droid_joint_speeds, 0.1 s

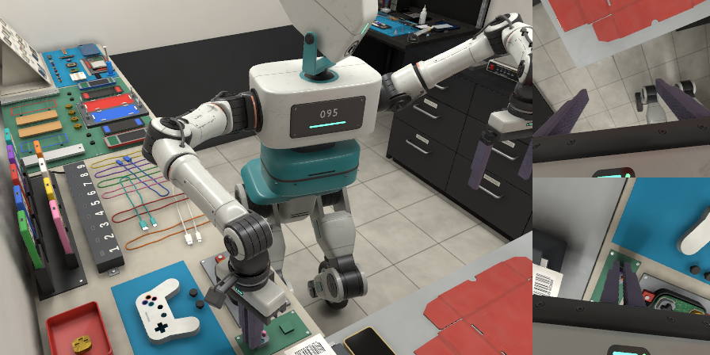R joints 110 37 -118 64 -69 84 83, 580 -323 32, 0 0 -100, -88 -47 0, 8. L joints -30 132 44 97 126 -91 33, 429 313 175, 0 0 -100, 0 -100 0, 128. Torso joints 209. Base. Camera 1082 -444 766, -78 23 -57, 28 96 0

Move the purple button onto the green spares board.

[-0.01, -0.03, -0.02, -0.02, -0.02, 0.01, 0.01, 0.86, 0.00, 0.00, 0.00, 0.00, 0.00, 0.00, 0.00, 0.00, 0.000, 0.000, 0.000, 0.00]
